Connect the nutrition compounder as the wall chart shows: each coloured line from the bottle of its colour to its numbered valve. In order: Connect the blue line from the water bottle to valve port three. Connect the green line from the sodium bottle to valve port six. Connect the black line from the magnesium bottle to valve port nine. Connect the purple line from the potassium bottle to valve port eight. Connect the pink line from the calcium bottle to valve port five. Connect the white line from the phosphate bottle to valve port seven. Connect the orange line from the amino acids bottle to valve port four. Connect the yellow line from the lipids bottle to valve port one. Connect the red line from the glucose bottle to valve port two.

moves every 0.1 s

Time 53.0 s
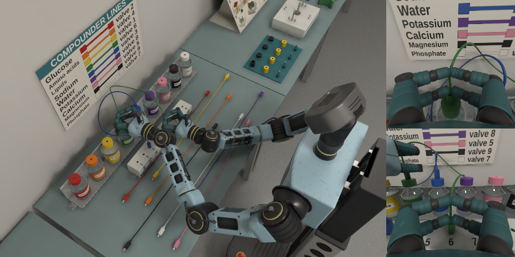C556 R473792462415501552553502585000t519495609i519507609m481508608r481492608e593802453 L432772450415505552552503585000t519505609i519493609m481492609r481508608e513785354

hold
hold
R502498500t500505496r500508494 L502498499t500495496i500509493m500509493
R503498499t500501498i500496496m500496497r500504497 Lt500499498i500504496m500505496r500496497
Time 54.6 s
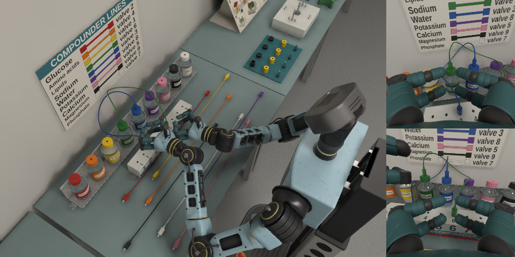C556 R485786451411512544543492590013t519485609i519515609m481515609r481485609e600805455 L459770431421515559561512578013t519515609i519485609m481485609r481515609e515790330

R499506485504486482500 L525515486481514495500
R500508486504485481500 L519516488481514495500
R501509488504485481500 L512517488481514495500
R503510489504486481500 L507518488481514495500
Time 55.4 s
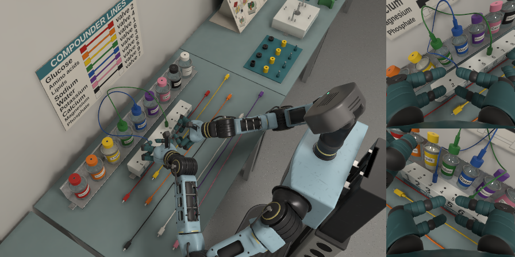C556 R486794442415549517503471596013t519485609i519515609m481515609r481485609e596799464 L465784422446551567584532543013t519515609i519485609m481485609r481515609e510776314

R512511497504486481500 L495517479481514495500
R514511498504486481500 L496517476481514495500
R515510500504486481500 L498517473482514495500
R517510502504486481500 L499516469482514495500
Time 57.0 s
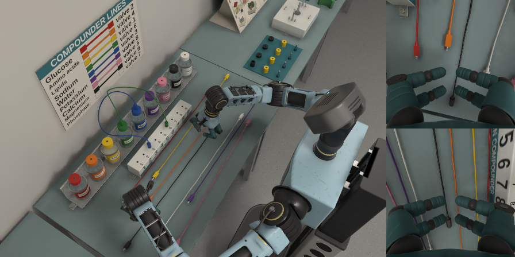C556 R515805453482598497424488563013t519485609i519515609m481515609r481485609e590780482 L458804366494598518590513459013t519515609i519485609m481485609r481515609e511758298

R524506521504489484500e501477517 L486512453483511496500
R519508519503491486500e501480514 L487513460486509497500
R512512514502495491500e501484511 L489515473490506498500
R506514510e502489508 L492516484
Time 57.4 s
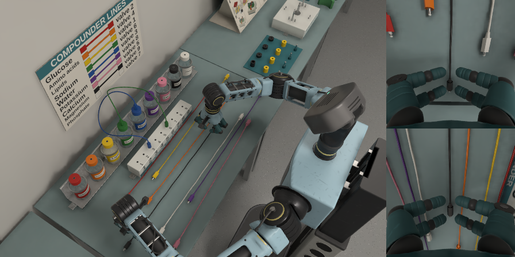C556 R522809460500600500415500553013t519485609i519515609m481515609r481485609e591773488 L453809351501600502585501447013t519515609i519485609m481485609r481515609e510758299

R502511505e501493505 L496512493
hold
hold
L501500500
hold
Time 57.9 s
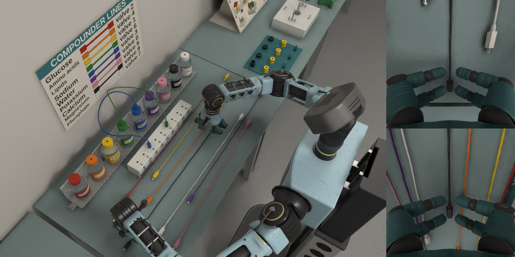C556 R522811460500600500415500553013t519485609i519515609m481515609r481485609e592771489 L452812349500600500584500446013t519515609i519485609m481485609r481515609e510759299

hold
hold
R502500501
L502499501
hold
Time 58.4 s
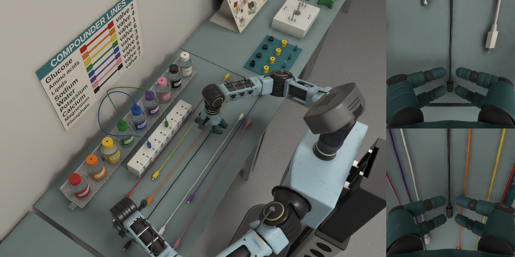C556 R522811461500600500416500553013t519485609i519515609m481515609r481485609e592771489 L452812349500600500584500446013t519515609i519485609m481485609r481515609e510759299

hold
hold
R502510498 L501507499
R502519497 L500515498
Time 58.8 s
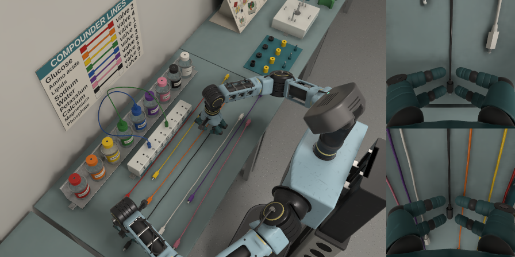C556 R522813460500600500416500553013t519485609i519515609m481515609r481485609e592772489 L452813349500600500584500446013t519515609i519485609m481485609r481515609e510759299

R502524497 L500521498500501501500
R502521499 L500520499
R502516500 L501516500
R502512500 L502511500500500500500
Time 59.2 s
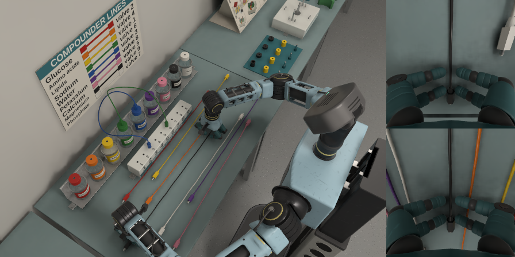C556 R522820460500600500416500554013t519485609i519515609m481515609r481485609e593775488 L451820349500600500584500446013t519515609i519485609m481485609r481515609e511761299

hold
R501503500500500500500
hold
Lt500500501
Ri500501501r500500501
Rt500504501i500496501m500496501r500504501 Lt500495501i500504501m500505501r500496501
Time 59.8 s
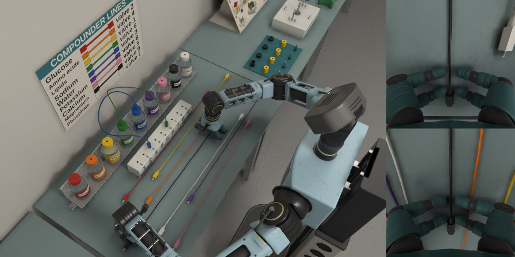C556 R522821460500600500415500553012t519486608i519514608m481515608r481486609e593775488 L452821349500600500584500446013t519515609i519486609m481485609r481514609e511762300

hold
R501502501t500504501i500496501m500496501r500504501 L500501501t500495500i500505500r500495500
Rt500505500i500496500m500495500r500505500 Lt500495500i500505500m500505500r500495500
Rt500505500i500496500r500505500 Lt500495500i500505500m500503500r500498500
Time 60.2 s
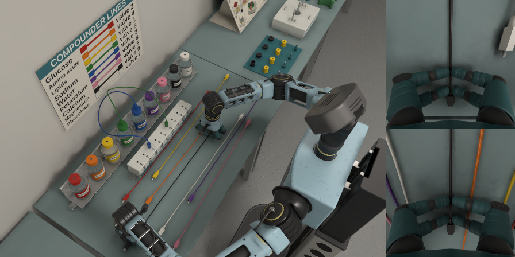C556 R522821460500600500415500553001t519492609i519509609m481510609r481490609e593775488 L452821349500600500584500446000t519508609i519491609m481490609r481510609e510762300

Rt500505500i500496500m500501500r500499500 Lt500495500i500505500m500499500r500501500
Rt500505500i500495500 Lt500495500i500505500m500499500
Rt500503500i500495500 Lt500499500i500501500m500501500r500499500
Rt500501499i500498499m500497499r500503499 Lt500498498i500503497m500504498r500496498
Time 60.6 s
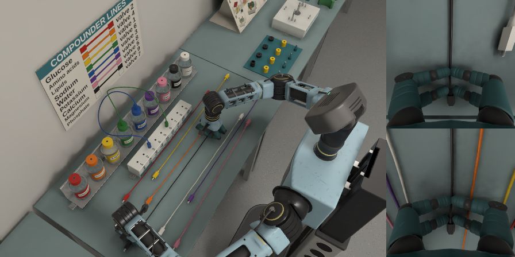C556 R522821460500600500415500553000t519494610i519508610m481511609r481489609e593775488 L452821349500600501584500446000t519506610i519492610m481490609r481511609e510762300

Rt500502498i500496497m500494498r500506498 Lt500497497i500505496m500506497r500494497
hold
R501499500r500505498 L501499501
R501496500m500496498 L502495501
R500492500 L502491501e499493499
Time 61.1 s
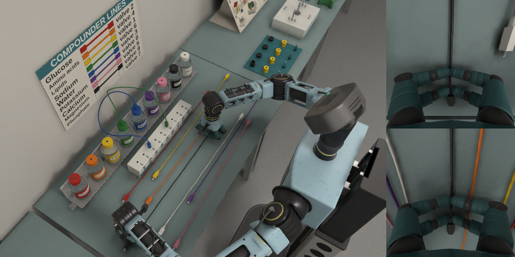C556 R522821460500600500415500553000t519494609i519508609m481509609r481491609e593775488 L452821349500600500584500446000t519506609i519492609m481491609r481509609e510762300

R500487499r500504498 L502486501t500498498i500504498m500504498r500496498e498493500
R501483498t500502499i500497498m500497498r500503498 L503482501t500498499m500503499r500497499
R501482498 L502482501
R501487499 L502487501i500503498m500503498
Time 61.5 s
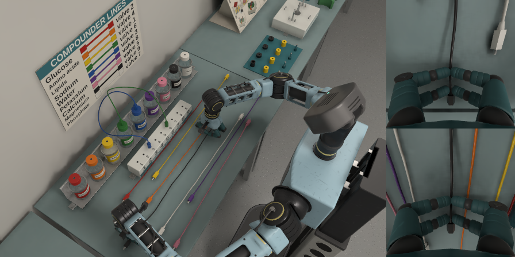C556 R522816459500600500415500553000t519494609i519508609m481510609r481491609e592773488 L452816349500600500584500446000t519506609i519492609m481491609r481510609e510759299

L501493502
hold
hold
L502499500
R502498500 L502498500i500504497m500504497r500496497
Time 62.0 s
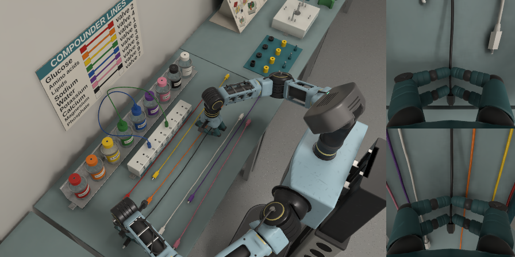C556 R522814459500600500415500553000t519494609i519508609m481510609r481491609e592773488 L452814350500600500584500446000t519506609i519492609m481491610r481510610e510759299

R504492500t500503498i500496497m500496497r500504497 L505492499t500497498i500505497m500505497
R506485500500501501500m500495497r500505497e502490506 L507485500501499500500r500495497
R506477504499504505500i500495497e509485513 L510476504505497500500
R506472509498507510500e516485517 L512471511510494501500
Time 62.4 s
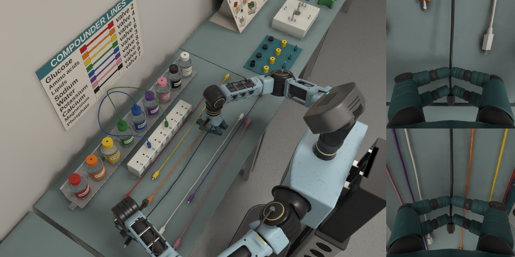C556 R523810459498600500416499555000t519494609i519508609m481509609r481491609e593770490 L453810350500600502585501447000t519506609i519492609m481491609r481509609e511757298

R504470515496511515500 L514469518514492501500t500496497i500506496m500505496r500495496
R503470520496512517500 L515470524517490501500m500506496r500494496
R502472523496513517500t500504497i500494496m500494496r500506496 L515472529518490500500t500495496i500507495m500507495r500493495
R501474525496513518500t500503498i500495497m500495497r500505497 L514474533518490500500i500508494m500508494r500492494
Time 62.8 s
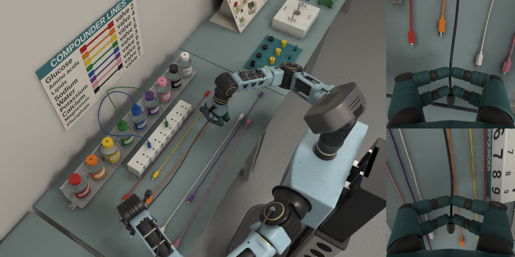C556 R523801464482598497424488564000t519494609i519508609m481509609r481491609e602767497 L457801356497598517589510456000t519506609i519492609m481491609r481509609e514754293

R499475525496514518500 L513476536518490500500t500494496i500509494m500509494
R497475526496514518500 L514477538519490500500t500494495i500510493m500510493r500491493
R496475526496514518500e525502506 L514477540519489500500
R495475526496513518500e525502505 L514477542519489501500m500509493
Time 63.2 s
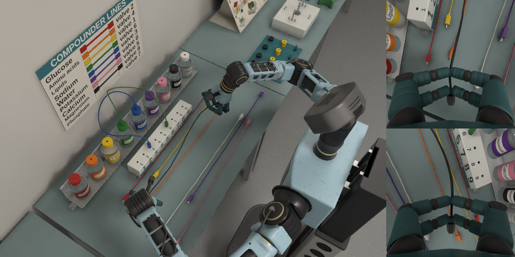C556 R522792473461592498440476577000t519494609i519508609m481509609r481491609e612767500 L462792369494593537594518470000t519506609i519493609m481492609r481509609e515753291

R494475525496513518500 L514476544519490501500
R493475525496513518500 L514476546519490501500
R492475524496513519500t500504497i500494496m500494496r500506496 L515477547519490501500
R492474523496514519500i500493495m500493495r500507495 L515477549519490501500
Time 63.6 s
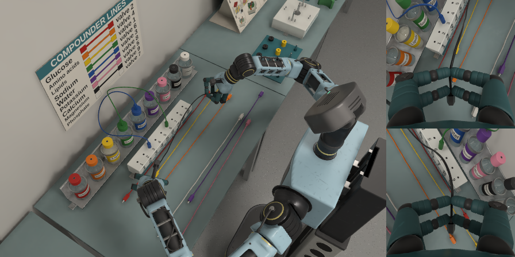C556 R518781483439580502462469587000t519494609i519508609m481509609r481491609e620767502 L467783387486581557596525489000t519506609i519493609m481492609r481509609e514753292

R491474522496514519500t500505496i500492494m500492494r500508494 L515477550519490501500
R491473522496514519500i500491494m500491494r500509494 L515476551520490501500
R490473522497513518500t500506495i500491493m500490493r500509493 L515476552520489501500
R490473521497513518500 L516476552520489501500
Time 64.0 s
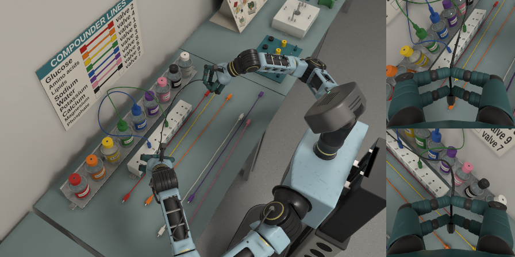C556 R515773490426567508482468593000t519494609i519508609m481509609r481492609e625767502 L470776403478569569596526505000t519506609i519493609m481492609r481509609e511758297

R489474519497514518500m500491493 L517476553519490501500e486516528
R489473519496514519500 L517477554519490501500
R489474517496514519500 L518477554519490501500
R489474517496513519500 L518478555519490501500
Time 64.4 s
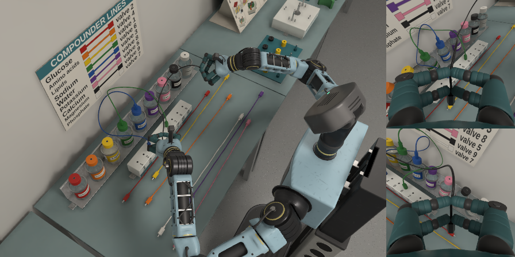C556 R510762498415548520507472596000t519494609i519507609m481509609r481492609e625769501 L476767424467550580594523524000t519506609i519493609m481492609r481509609e506764309

R489475516497513519500e494508496 L519479555519489502500
R488476515497514519500 L519480555519489502500
R487477514496514519500 L520481556520489502500
R487478513496514519500 L520483556520489501500
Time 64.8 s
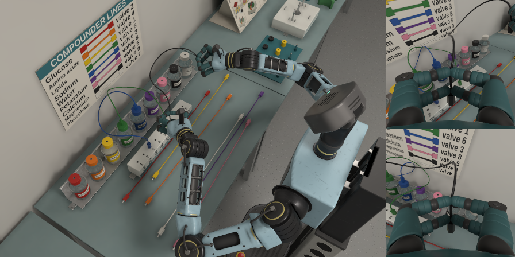C556 R505753505410530533527480594000t519494608i519507609m481509609r481492609e621773500 L482760444456532584590517540000t519506609i519493609m481492609r481509609e504774328

R485480513497514519500 L521486557520489501500e515529566
R484483513497514519500 L521490558519489501500
R481489514497513518500 L521496559518490502500
R478495515497512516500 L521505558516491502500e534522561
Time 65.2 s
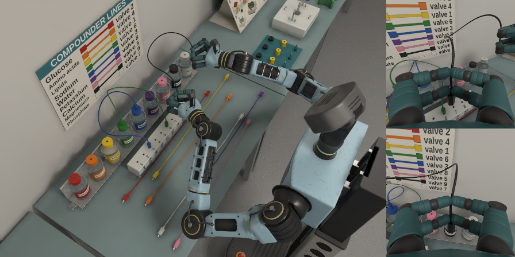C556 R500747509411514544544491590000t519494608i519507609m481508608r481492609e613779495 L487756461446515583584509553000t519506609i519493609m481492609r481509609e511783351

R475508520498509511500 L519522553512494502500e533518548
R472520524 L514536545e530514535
R469529525 L507547536e525513523
R469532523 L502549528e521511517
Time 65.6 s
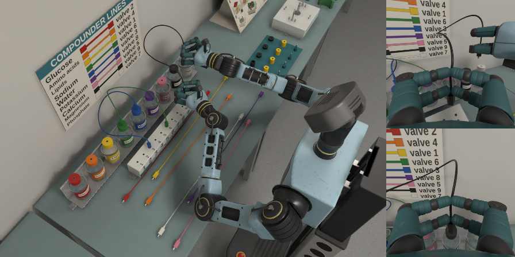C556 R491751518415505552552499585000t519495608i519507609m481508608r481492609e606783490 L492763480441504580580503559000t519506609i519493609m481492609r481509609e521788364

R472530518 L498547521500500500500e520511513
R476527514 L496541515e523513511
R482522510 L496534510e525514509
R487517507 L497526506e523512508
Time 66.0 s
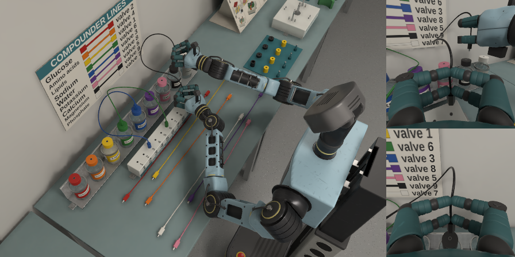C556 R481761525415504553553499585000t519495608i519507609m481508608r481492609e600783486 L491779487440504580580502560000t519506609i519493609m481492609r481509609e529793368

R493510503 L499517502e516507505
Rt500505497i500492495m500493495r500508494 L500508500t500496497i500506495m500506495r500494495e508503503
Rt500503498i500495497m500495497r500505496 Lt500497498i500504497m500504497r500496497
Ri500496498m500496498r500504497
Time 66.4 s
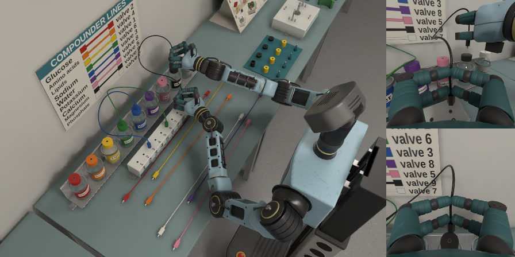C556 R479765526415504553553499585000t519494609i519508609m481509609r481491609e599783485 L490785489441504580580503559000t519506609i519493609m481492609r481509609e533795369

Rt500503498i500496497
hold
hold
R500498497 L500498498
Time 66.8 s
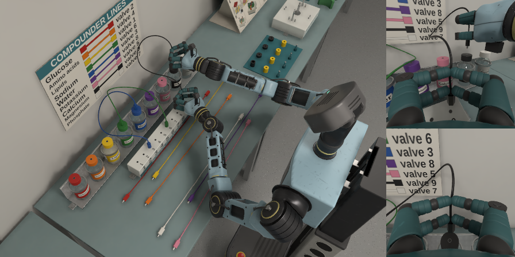C556 R479765526415505553553499585000t519494609i519508609m481509609r481491609e598783485 L490785489441504580580503559000t519506609i519493609m481491609r481509609e533795369

L499498497
R500498497
hold
hold
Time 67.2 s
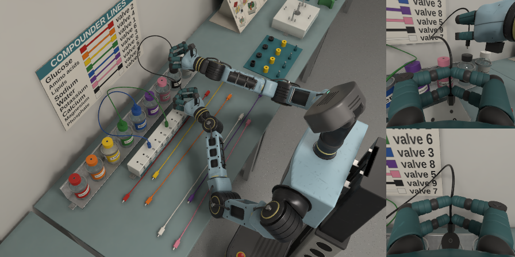C556 R479764526415505553553499585000t519494609i519508609m481509609r481491609e598783485 L490785488441504580580503559000t519506609i519493609m481491609r481509609e532795369

hold
hold
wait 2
R502504498499500500500 L501504498
R503509497498500501500 L502509498500500501500
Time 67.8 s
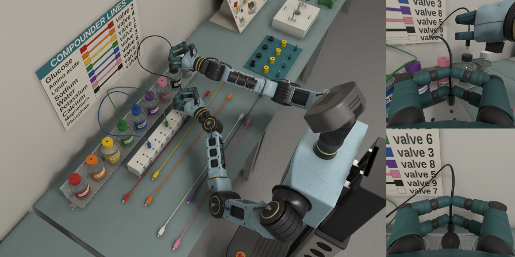C556 R479764526415505553553499585000t519494609i519508609m481509609r481491609e598783485 L490785488441504580580503559000t519506609i519493609m481491609r481509609e533795369

R503511497 L502511498
R502510498 L501510498e508505500
R501509499 L501509498e510505501
R501508499 L500509498e510505502
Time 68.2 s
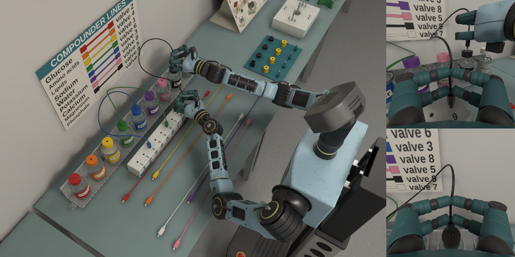C556 R479769526415505552552501585000t519494609i519508609m481509609r481491609e599786484 L490789488441504580580503559000t519506609i519493609m481491609r481509609e535797369

R500508499 L500508499e508503502
R500508498 L500508499
R500509499 L500509499r500495497
R499511499i500495496m500495496r500506496 L499511499i500506496m500506496r500494496
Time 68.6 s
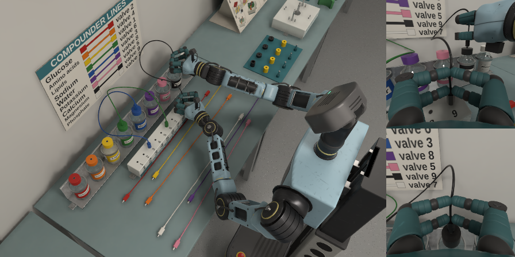C556 R480771525415504552553501585000t519494609i519508609m481509609r481491609e599787483 L490791488441504580581503559000t519506609i519493609m481491609r481509609e538798369

R498512501i500494496m500494496r500507496 L498513500t500496497i500507495m500507495r500493495
R498513501t500504497i500493495m500493495r500508495 L498513500t500495497m500508495r500492495
Rt500505496i500492494r500509493 L497512501t500495496i500508494m500509494r500491494
Rt500506496i500491493m500491494 L498509501t500494495i500509493m500509493r500491493
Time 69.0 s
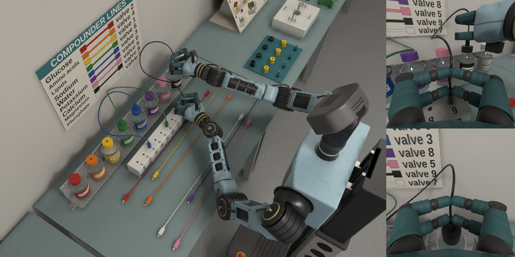C556 R480773525415504552552501585000t519494609i519508609m481509609r481491609e599787482 L490793488441503580581503559000t519506609i519493609m481491609r481509609e538798370

R498508501r500510493
Lt500494496
Lt500495497i500507495m500508495r500493495
Lt500497498i500504497m500505497r500496498
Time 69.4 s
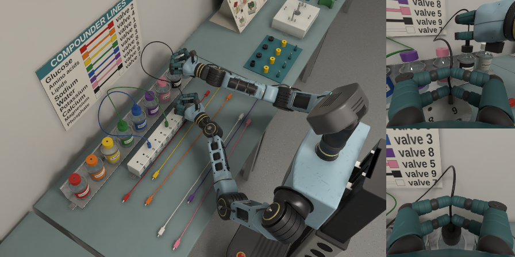C556 R480773525415504552552501585000t519495609i519508609m481509609r481492609e599787482 L490793488441504580581504559000t519505609i519493609m481491609r481508608e538798370

R498505501 L498505500m500504497r500497498
R499502501 L499502500t500498498i500504497m500504497
R499499501e502497504 L499499499
R500497500 L499497499t500497498i500505497m500505497r500496497
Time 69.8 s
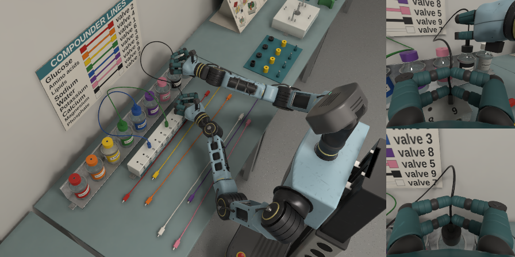C556 R479773525415505552552501585000t519495609i519508609m481509609r481492609e599787483 L490793488441504580581503559000t519506609i519493609m481491609r481509608e538798369

R501496499 Lr500495497
L500497498i500506496m500506497
Rt500505497i500492495m500493495r500508494 Lt500496497m500507496r500494496
Ri500493495 Li500507495m500507495r500493496
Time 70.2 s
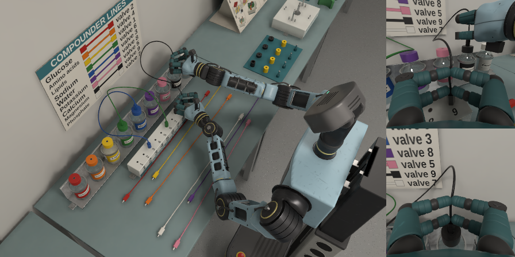C556 R479772526415505552553501585000t519495609i519508609m481508609r481492609e600787484 L490792488441504580580503559000t519506609i519493609m481492609r481509608e538798369

Rt500505496i500492494m500492494 Lr500494496
Rt500506496i500490493m500491494r500510493 Lt500497498i500504497m500504497r500496498
hold
hold
Rt500503496i500493494m500493495r500507494 Lt500499499i500502498m500502499r500498499
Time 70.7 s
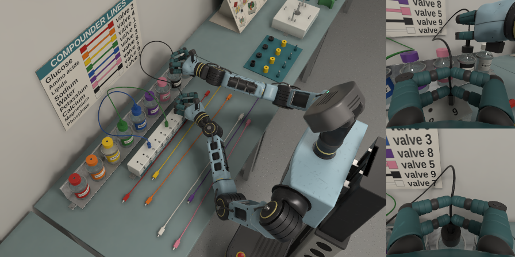C556 R479772526415505552553501585000t519495609i519508609m481508609r481492609e600787483 L490792488441504580580503559000t519506609i519493609m481492609r481509608e538798369

Rt500497499i500500498m500500498r500500498 L501498498t500504500i500497499m500498500r500502500
R503498497t500492500i500506500m500505500r500495500 L502498497t500508500i500493500m500495500r500505500
R505498496t500491501i500508501m500506501r500494500 L503498495t500508500i500493500m500494500r500505500
R509498493i500507501m500506501r500494500 L506498490r500504500
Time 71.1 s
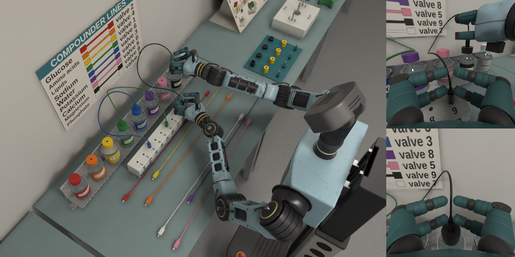C556 R480771525415504552553501585010t519487609i519513609m481513609r481487609e601787484 L491792487441504580580503559010t519513609i519487609m481487609r481513609e538799368

R514497490i500503500r500497500 L509497486
R522495486i500501500m500501500 L513493481m500499500
R529492482 L516489476e497509479
R535491478500498498500 L517484473498501500500
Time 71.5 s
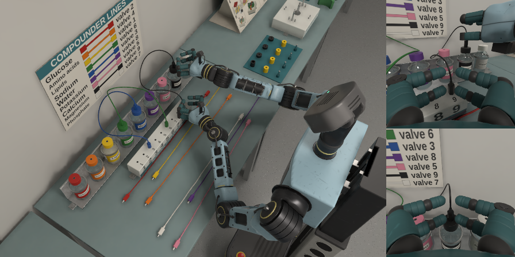C556 R488770520415505552552501585013t519485609i519515609m481515609r481485609e607789484 L495789481441504580580503559013t519515609i519485609m481485609r481515609e538802363

R537492474501496495500e535498514 L517484473496503500500
R533498472503493490500e535489519 L517489477491506500500
R526505471504489485500 L517497482486508499500
R520512472504487482500 L516504486483510499500
